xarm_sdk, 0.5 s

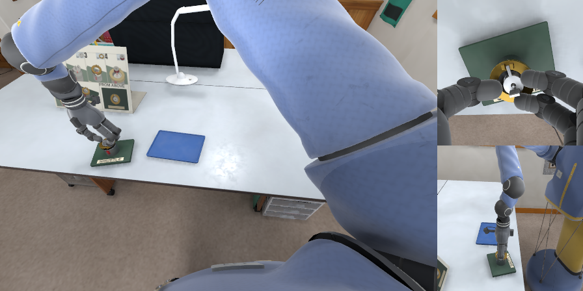R 694 291 79, 0 -1 -100, -43 -90 1, 17, tips 0 -21 159, 15 21 161, -15 16 160. Base. Camera 133 -19 611, 62 -16 -77, -25 -97 0
arm.set_servo_cartesian([693.5, 291.1, 78.8, 179.4, -0.3, -25.3])
arm.set_gripper_position(92)
arm.move_thumb(0.0, -20.6, 158.9)
arm.move_index(15.2, 21.1, 161.2)
arm.move_middle(-15.2, 15.8, 160.3)
base.move(0.0, 0.0, 0.0)

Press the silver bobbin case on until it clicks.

arm.set_servo_cartesian([680.1, 278.3, 148.4, 201.8, -10.2, -27.4])
arm.set_gripper_position(391)
arm.move_thumb(0.0, -40.6, 166.9)
arm.move_index(15.2, 50.6, 173.3)
arm.move_middle(-15.2, 54.7, 169.5)
